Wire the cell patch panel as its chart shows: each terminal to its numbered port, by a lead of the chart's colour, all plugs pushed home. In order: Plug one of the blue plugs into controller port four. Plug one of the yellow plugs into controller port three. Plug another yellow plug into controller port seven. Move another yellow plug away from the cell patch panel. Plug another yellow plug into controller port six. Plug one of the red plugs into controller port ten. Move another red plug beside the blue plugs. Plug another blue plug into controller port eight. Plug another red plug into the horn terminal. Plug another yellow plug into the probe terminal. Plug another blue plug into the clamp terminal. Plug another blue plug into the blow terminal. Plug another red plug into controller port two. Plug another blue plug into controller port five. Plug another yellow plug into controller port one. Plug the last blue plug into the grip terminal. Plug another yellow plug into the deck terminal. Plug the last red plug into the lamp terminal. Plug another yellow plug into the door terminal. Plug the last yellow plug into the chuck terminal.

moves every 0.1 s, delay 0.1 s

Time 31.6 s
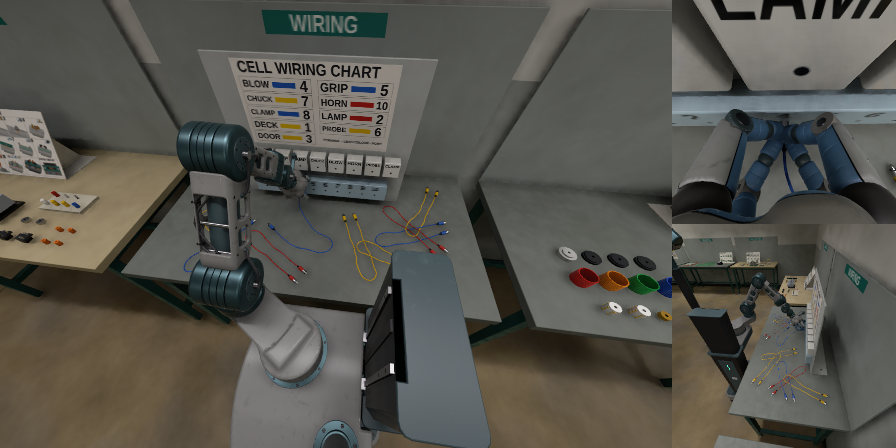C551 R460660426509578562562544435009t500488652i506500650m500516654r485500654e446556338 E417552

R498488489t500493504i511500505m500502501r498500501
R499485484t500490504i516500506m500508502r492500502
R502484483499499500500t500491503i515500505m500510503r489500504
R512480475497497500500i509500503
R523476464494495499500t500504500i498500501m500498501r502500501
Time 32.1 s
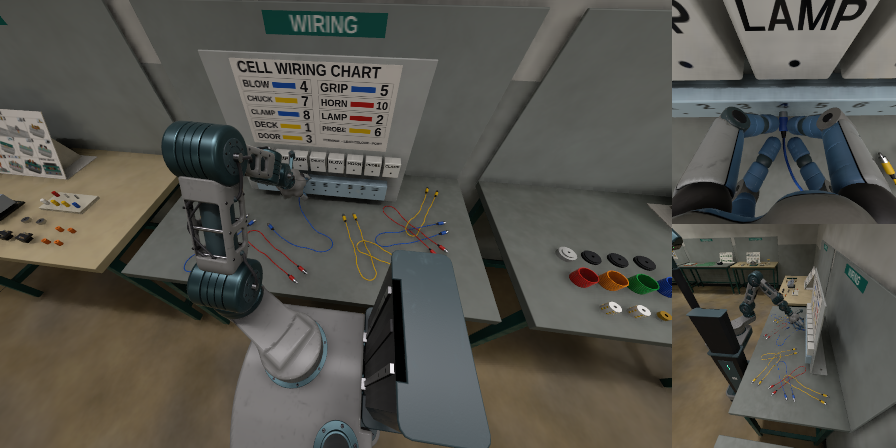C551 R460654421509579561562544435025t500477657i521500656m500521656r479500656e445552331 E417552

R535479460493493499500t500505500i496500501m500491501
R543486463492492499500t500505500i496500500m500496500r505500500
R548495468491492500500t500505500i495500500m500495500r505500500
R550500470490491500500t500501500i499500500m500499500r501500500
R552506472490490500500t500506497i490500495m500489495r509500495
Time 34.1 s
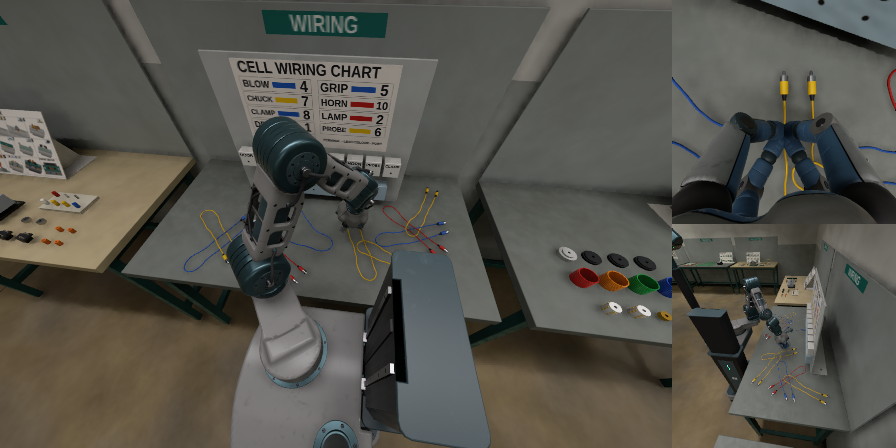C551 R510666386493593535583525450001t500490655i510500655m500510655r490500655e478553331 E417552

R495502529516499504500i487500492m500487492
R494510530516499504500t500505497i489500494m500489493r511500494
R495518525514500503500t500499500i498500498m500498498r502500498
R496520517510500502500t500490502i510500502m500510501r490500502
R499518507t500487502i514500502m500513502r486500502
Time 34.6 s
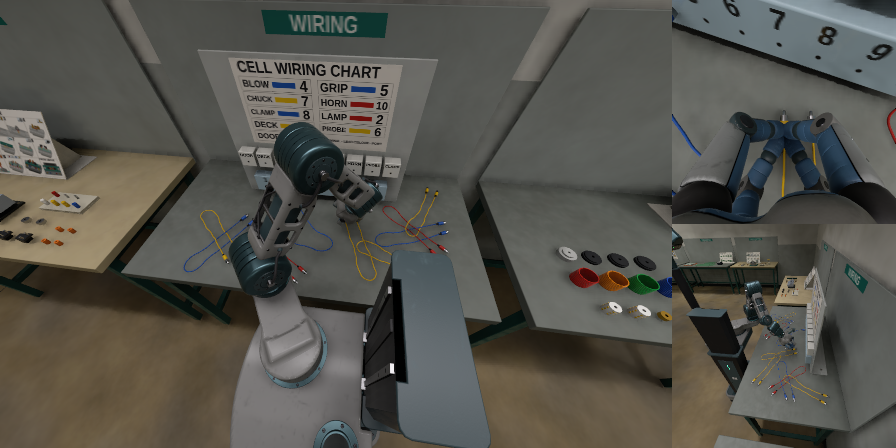C551 R507669400488583555582540458003t500488655i511500655m500511655r490500655e487558335 E417552

R500514501502500500500t500494502i507500502m500507502r493500502
R500511499
R500507500i499500501r501500501
R500503500
hold
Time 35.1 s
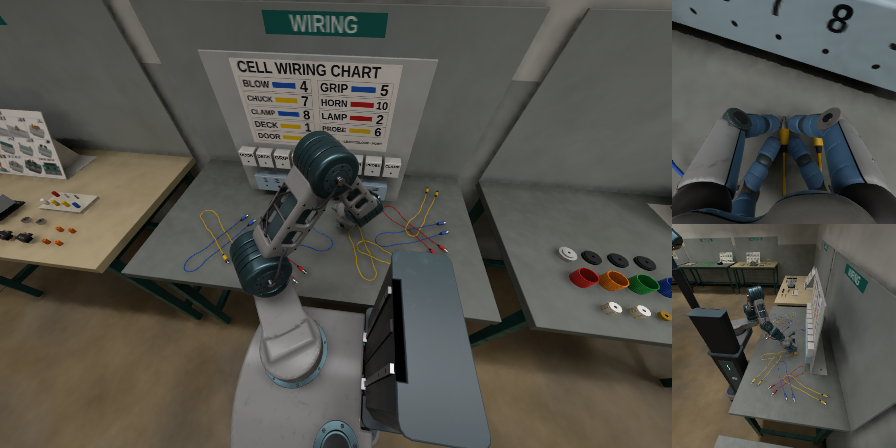C551 R507675402487580559581542460021t500480658i520500657m500520657r480500657e493563337 E417552

Rt500505500i495500500m500496500r505500500
R500501500
Rt500505500i495500500m500496500r506500500
Rt500504500i496500500m500494500
Rt500506497i492500496m500490495r511500495
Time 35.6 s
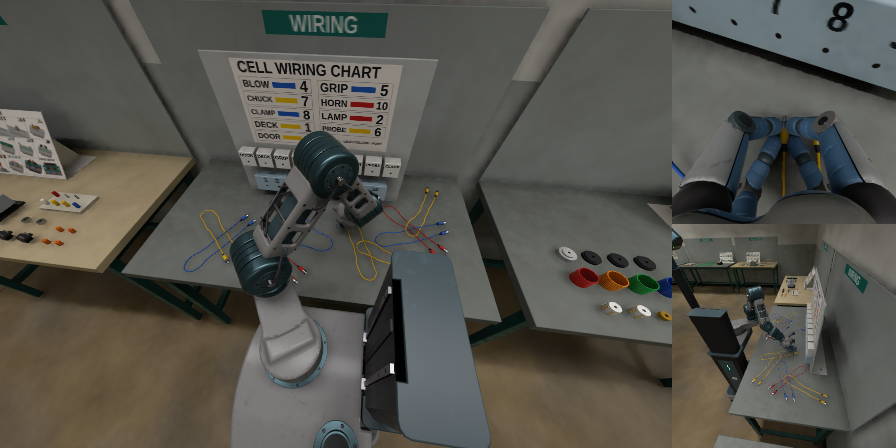C551 R507675402487580559581542460015t500485658i515500658m500519658r482500659e493563338 E417552

Rt500513493i480500489m500478488r523500487
Rt500499500i501500500m500494498r505500498
R500501501t500497502i503500502r505500499
Rm500493499
Rm500492498r507500498
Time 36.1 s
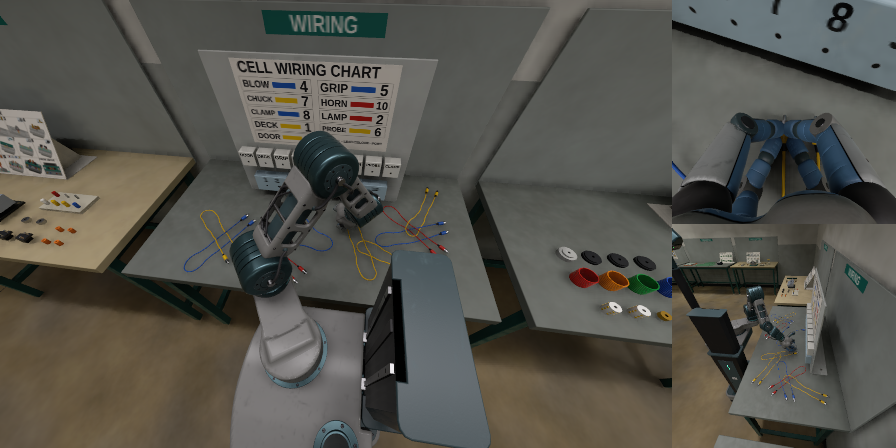C551 R507675402487580559581542460011t500488657i512500657m500518659r483500659e493563338 E417552

Rm500491497r508500497
Rm500491497r509500496
Rm500490496
Rt500491500i509500500m500500496r500500496
R499501501m500501496r498500496
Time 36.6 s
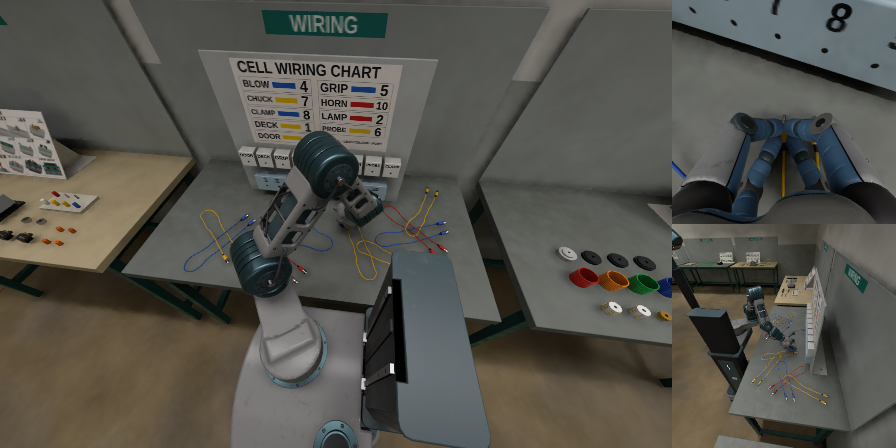C551 R507675402487580559581542460011t500487657i513500657m500517660r483500659e493563338 E417552

R499500501i508500500m500501496r498500496
R500498500t500496500i505500500m500502497r497500497
Rt500502500i499500500m500498498r502500498
R500500500m500499501r501500501
R500502500t500503500i497500500m500502502r497500502
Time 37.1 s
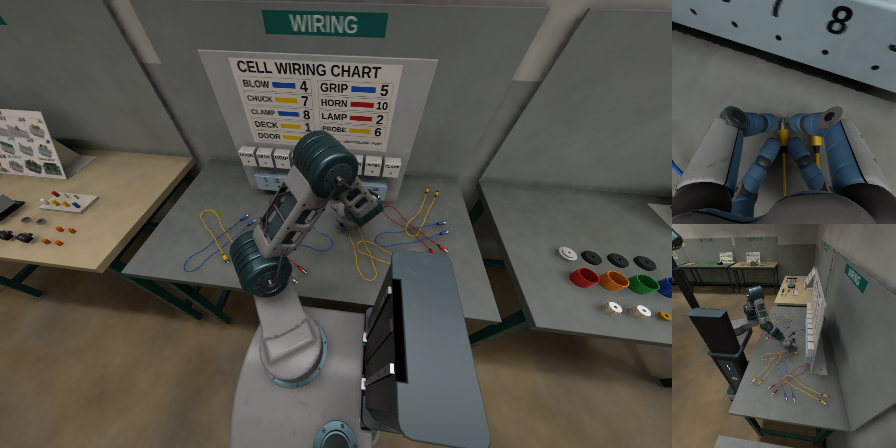C551 R507675402487580559581542460022t500478657i522500657m500519655r480500654e492563337 E417552

R500502500t500505500i495500500m500495503r506500503
Rt500505500i495500500m500499502
R500501500t500505500i495500500m500497501r503500501
Rt500502499i498500499m500497498r503500498
Rt500508496i488500494m500485493r514500493
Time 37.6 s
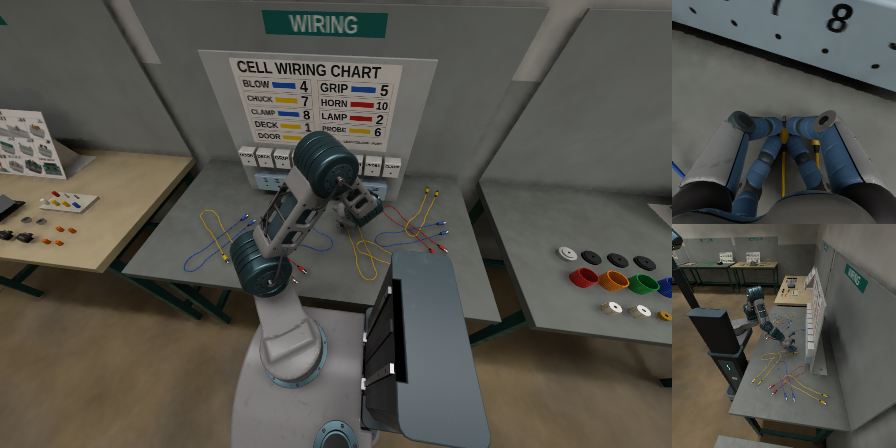C551 R507675402487580559581542460014t500485658i516500658m500518658r482500659e493563338 E417552

Rt500515491i477500486m500474485r526500485
Rt500520487i470500478m500465476r536500476
Ri473500480
Ri474500481m500467477
Rt500516490
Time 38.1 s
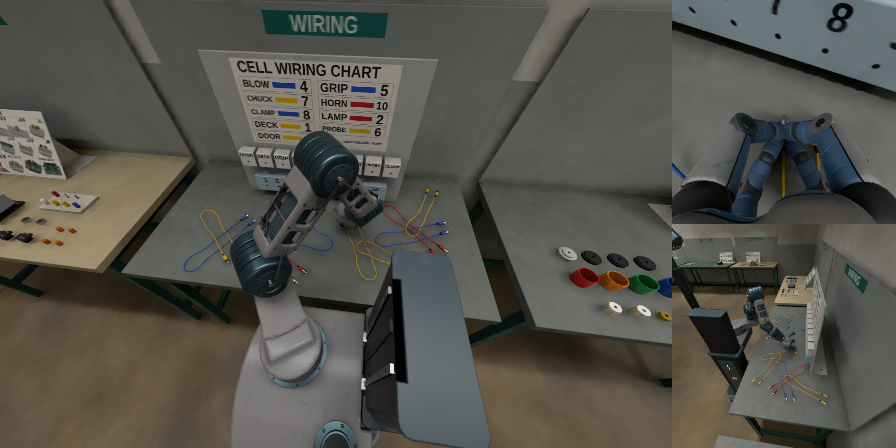C551 R507675402487580559581542460004t500491654i508500654m500515657r485500657e493563338 E417552

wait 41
R500496500
R499491500
R499482500
R498476500
R490469501500502500500
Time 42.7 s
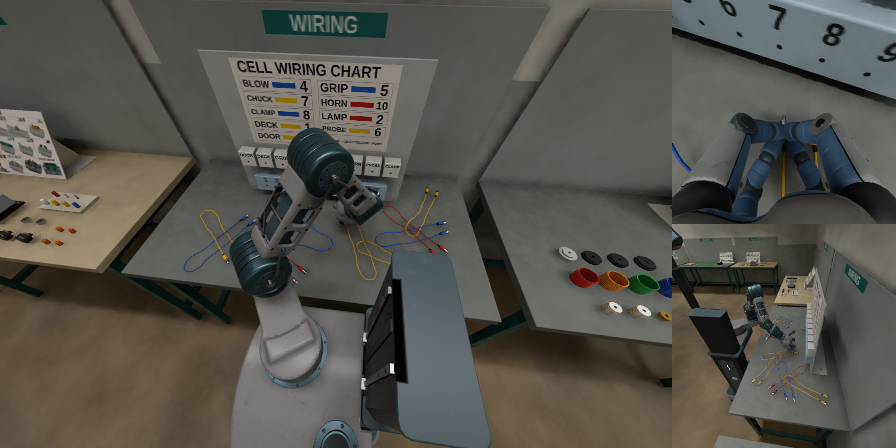C551 R507670402487580559581542460004t500491654i508500654m500515657r486500657e490561336 E417552

R478465501500504500500
R461466502500506500500
R449471503500508500500
R441477506500510500500
R437483507501510500500
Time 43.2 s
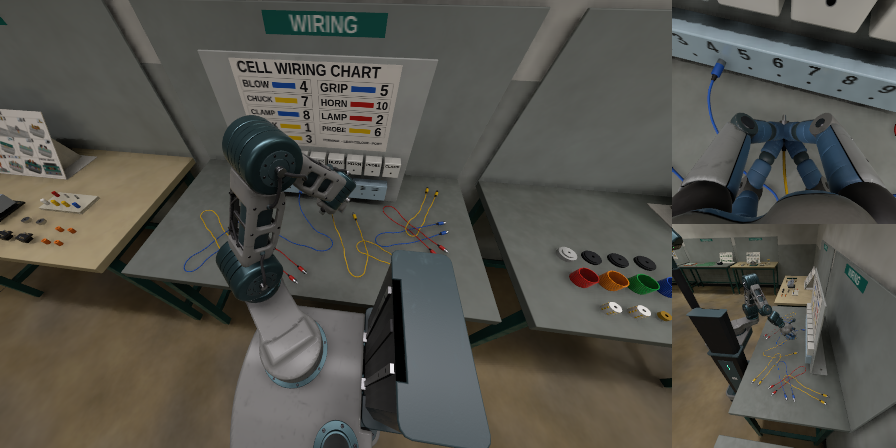C551 R489654403493580560577542452004t500491654i508500654m500515657r486500657e469551328 E417552

R437490509501510499500
R438495512501510499500
R439501517501511500500
R442508521502510500500
R454516525502508500500
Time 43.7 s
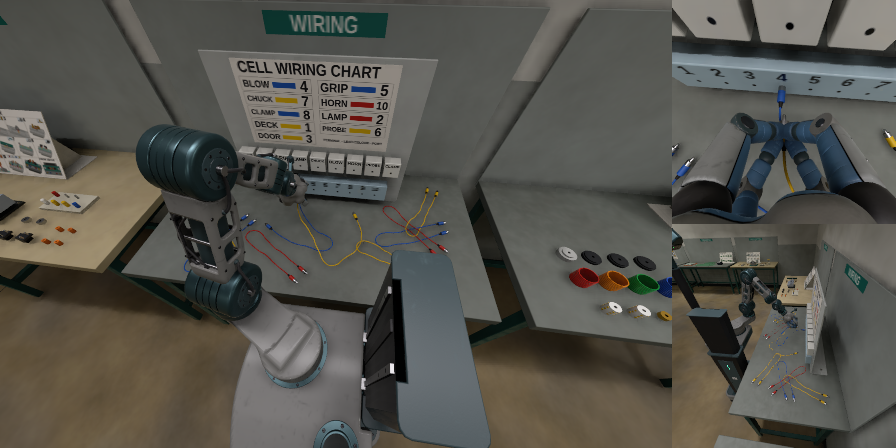C551 R458651410504579561567543439004t500491654i508500654m500515657r486500657e445549320 E417552

R468521526501506500500
R485521522501504500500
R495516516
R500509508
hold
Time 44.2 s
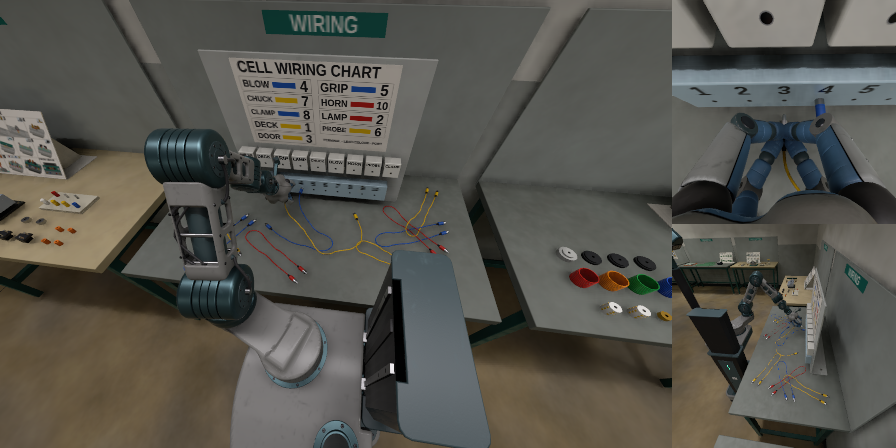C551 R446660421509578562562544435004t500491654i508500654m500515657r486500657e437555331 E417552

hold
hold
hold
hold
hold
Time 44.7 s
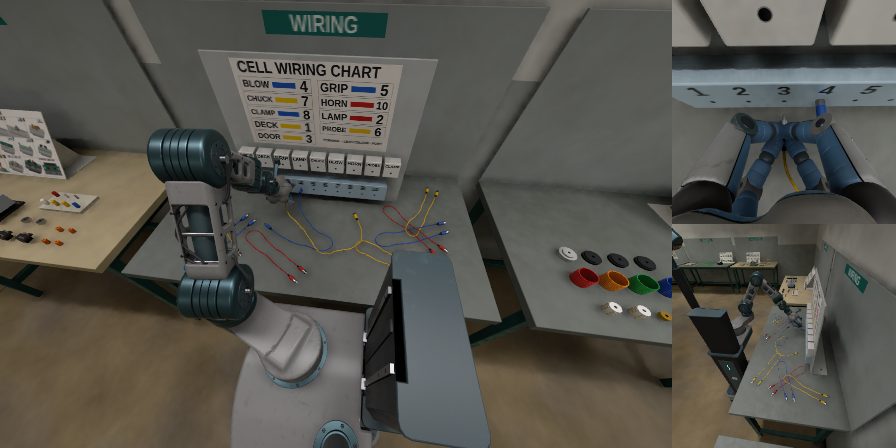C551 R446660421509578562562545436004t500491654i508500654m500515657r486500657e437556332 E417552

R500500501
R501500506500499500500
R503500511500498500500
R503500511
R501500508
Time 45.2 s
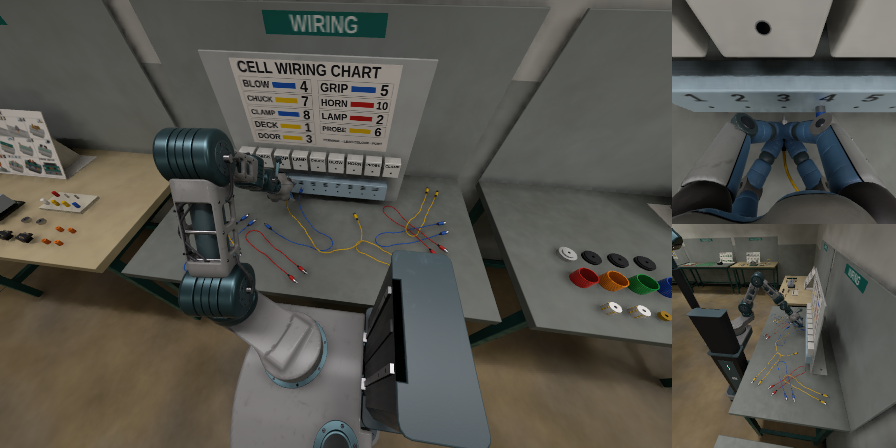C551 R447661424508578563563545436004t500491654i508500654m500515657r486500657e438556334 E417552

R500500506
R501500506
R501498506
R501495505500500500500
R501495507
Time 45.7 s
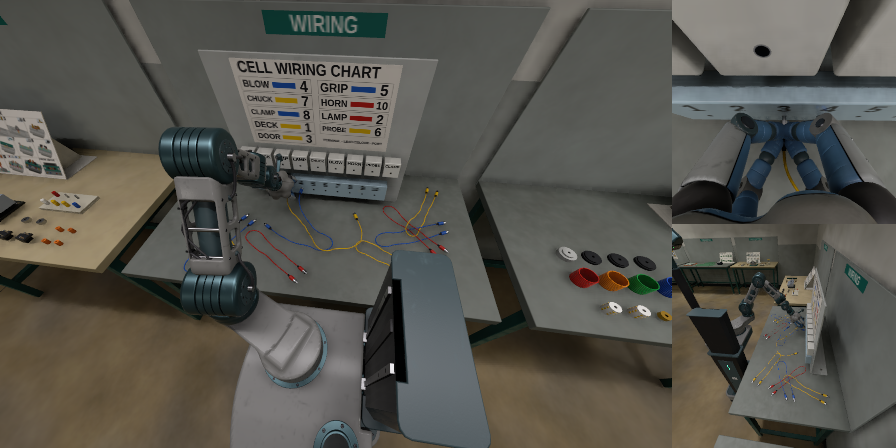C551 R447660427508578562563544436004t500491654i508500654m500515657r486500657e439557337 E417552

R501496508
R501497509
R501497510
hold
R501498507
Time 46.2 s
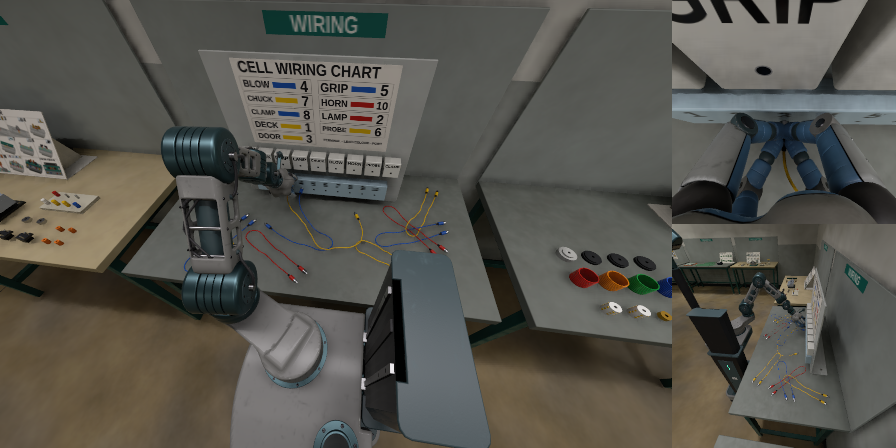C551 R447660429508579561563543436004t500491654i508500654m500515657r486500657e439557338 E417552

hold
hold
hold
hold
hold
hold
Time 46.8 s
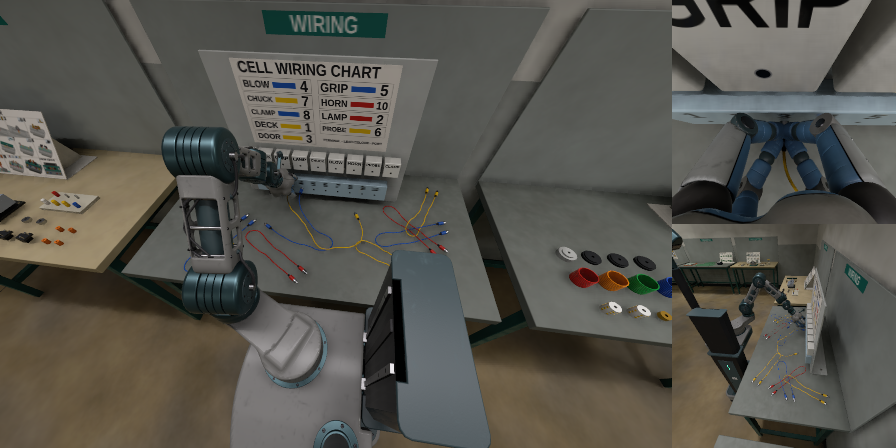C551 R447660429508579561563543436004t500491654i508500654m500515657r486500657e439558338 E417552

R501499502501500500500
R500500500500500500500i475500482r533500477
R500500499t500510494i483500488m500475484r525500484
Rt500498500i499500498m500492495r508500495
Rt500490503i510500503m500504500r496500500
Rt500490504i511500504m500506501r494500501
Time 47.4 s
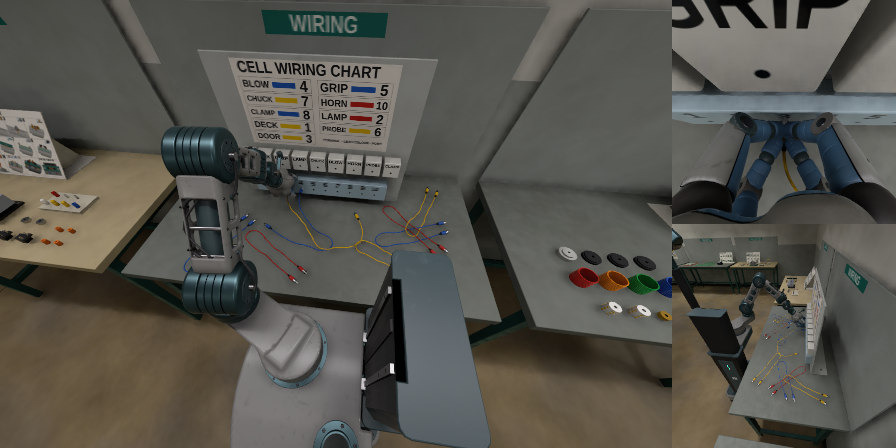C551 R447660428508579561563543436007t500489654i510500654m500515657r485500657e439557337 E417552

Rt500492502m500507501r493500501
R500499498t500493501i508500502m500509501r491500501
R499494495t500494500m500506500r492500500
R499487491t500494501i506500500m500503500r496500500
R501485486499502501500t500497500i503500500r499500500
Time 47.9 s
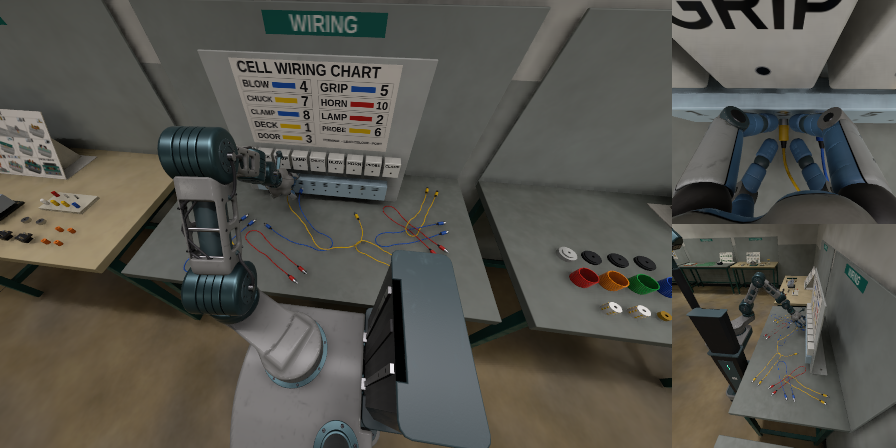C551 R447658427508579561563543436029t500476657i523500658m500525657r475500657e439557336 E417552

R505484482497505502500t500499500r501500500
R517482474494510505500t500501500
R530479466492515508500
R541481462490518510500
R545486463490520510500
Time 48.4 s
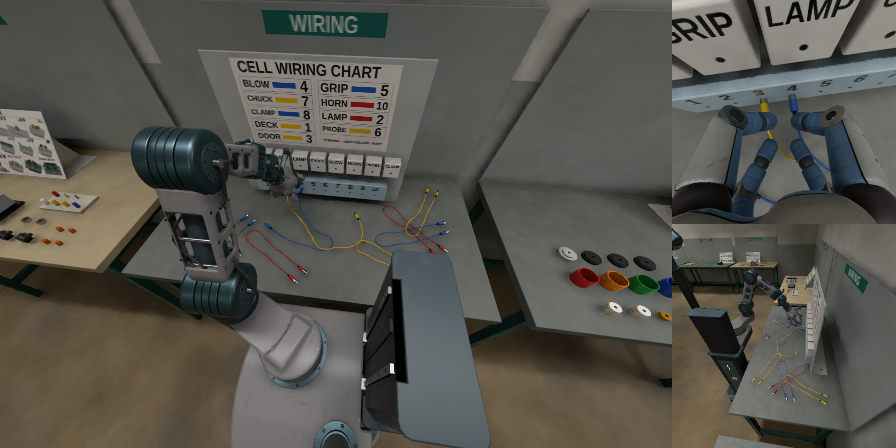C551 R456649413510584553548542423031t500475658i525500658m500525657r475500657e440550324 E417552

R548490466490521509500
R550492467491521508500
R551493468492522508500
R551495468492523507500
R552496469492523506500
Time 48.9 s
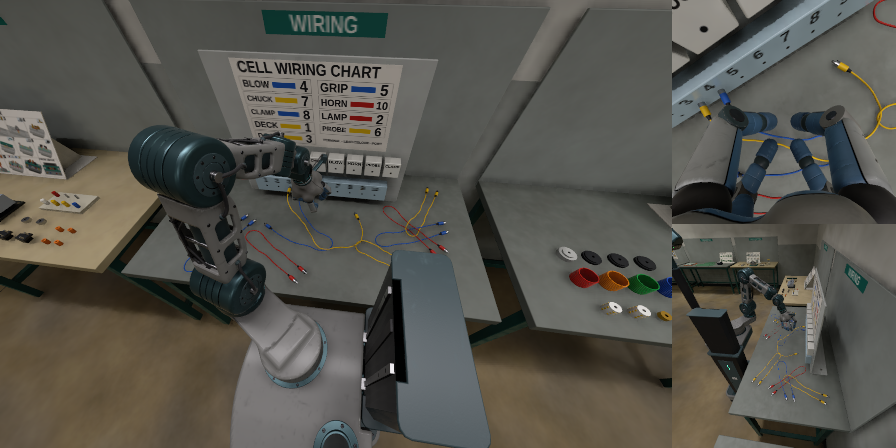C551 R481644395513593535509534407030t500475658i525500658m500525657r475500657e446547316 E417552

R553497470493523505500
R554499470494523504500
R553500470495524503500
R553501470495524502500
R552502471495524502500
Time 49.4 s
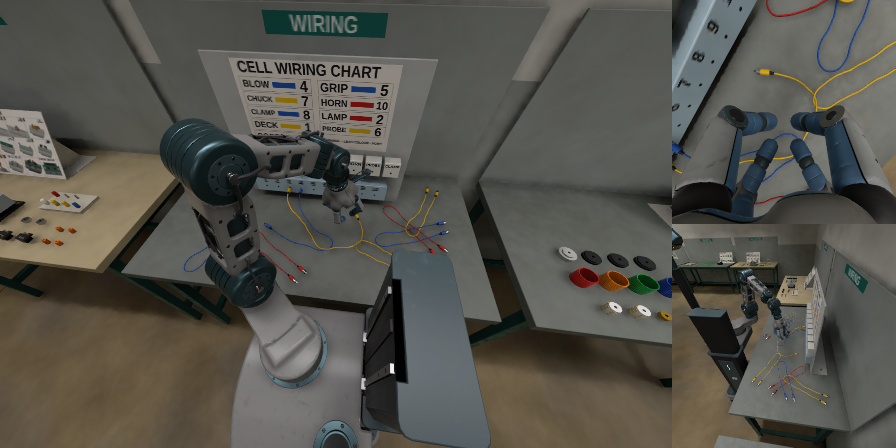C551 R508643379516597519467524409030t500475658i525500658m500525657r475500657e453547318 E417552

R552504471496524501500
R553506472496523499500
R553507472496523498500
R552509473496524498500
R552512473496524497500
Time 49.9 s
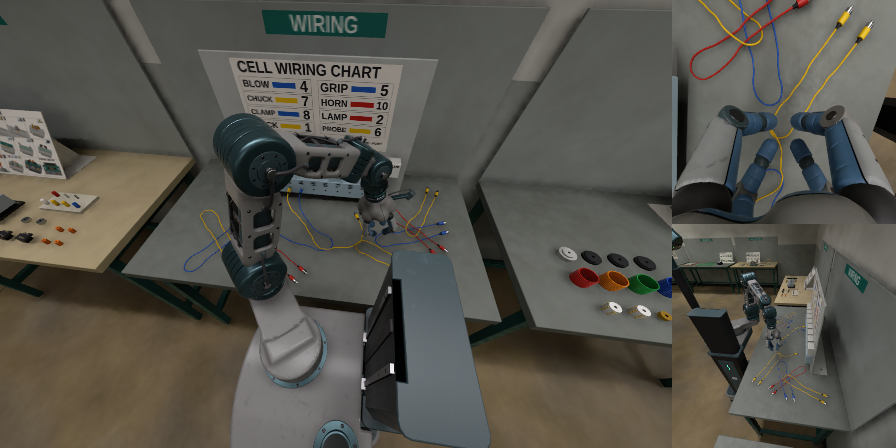C551 R535646363521598504432518429030t500475658i525500658m500525657r475500657e467549324 E417552

R550514474497523495500
R542514478497520495500
R533513484497516495500e521518511
R525512489498512496500
R518511491499509496500
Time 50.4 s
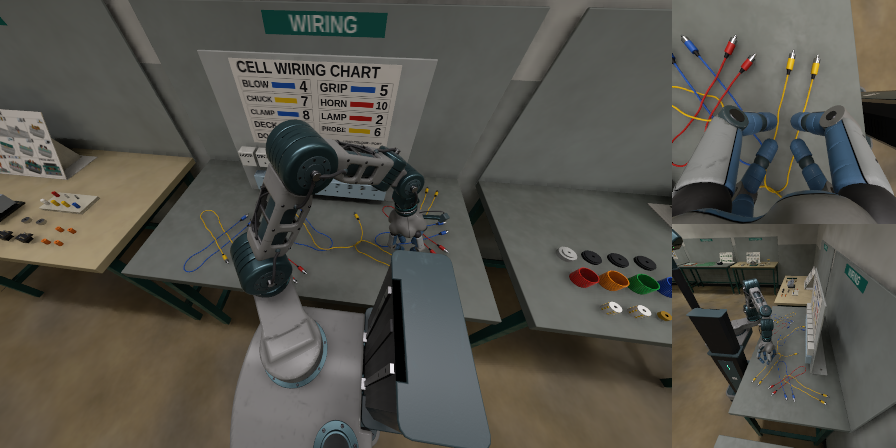C551 R557653352526596491412519457030t500475658i525500658m500525657r475500657e483554331 E417552

R518512492499508496500e501545496
R516516492498508497500e499554494
R512520492498508497500e502548496
R512521495499507497500e504538498
R506518498499504497500e500529498
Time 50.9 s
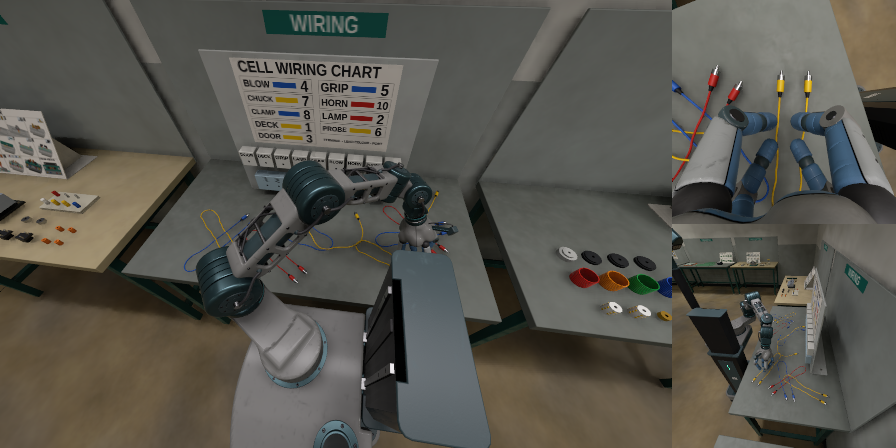C551 R566661347528595484407522470030t500475658i525500658m500525657r475500657e486574330 E417552

R501513498499502498500e498520498
R500507499e499511499
R501503500
hold
hold
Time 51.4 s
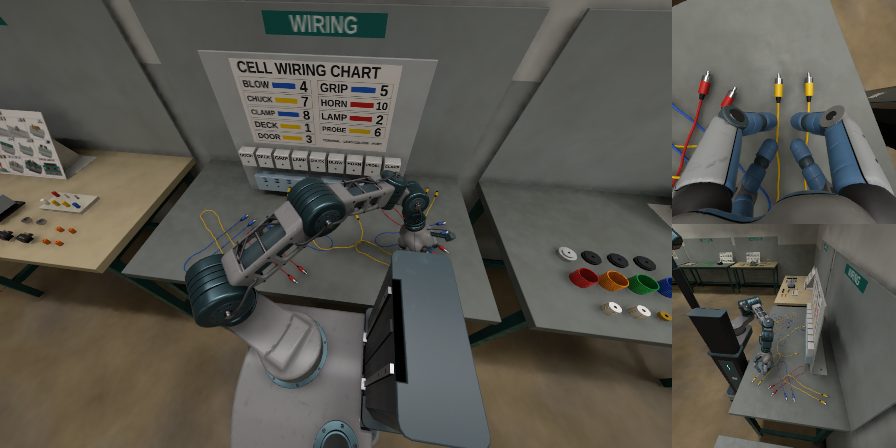C551 R567666346529594482407524473030t500475658i525500658m500525657r475500657e487584330 E417552

hold
hold
R507501497498500496500
R514503494495501492500
R522507491493501488500
R527509490492501486500
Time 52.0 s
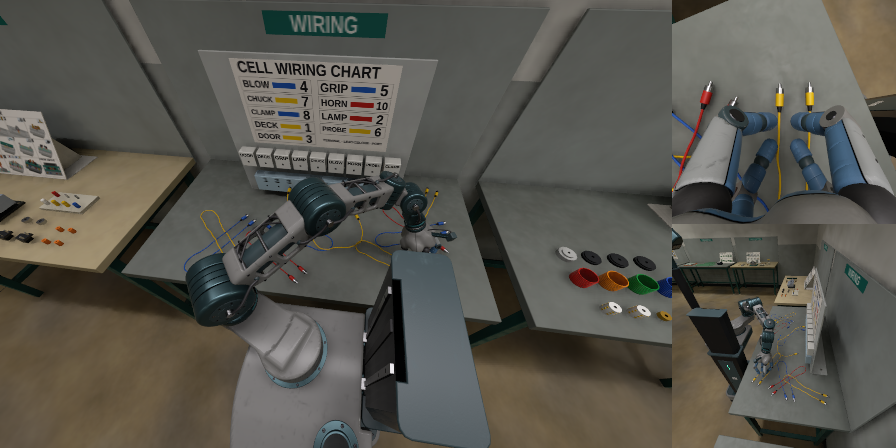C551 R571666345536591478409529472030t500475658i525500658m500525657r475500657e487585331 E417552

R525511490492501486500
R520513492493501488500t500501500i499500500m500499500r501500500
R512514495496500493500t500506498i492500497m500492497r508500497
R505514498t500504500i495500500m500495500r504500500
R501511500t500504498i493500497m500494497r506500497
